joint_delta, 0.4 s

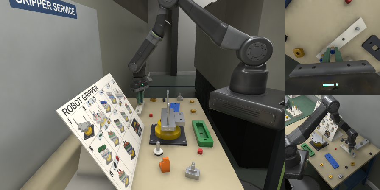R joints -37 63 79 0 38 27, 536 272 822, 0 0 -100, -17 99 0, 14. Torso joints 543. Base. Camera -294 848 1201, 77 -55 -32, -59 -81 -3

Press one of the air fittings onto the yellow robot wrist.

R490456531500514505486
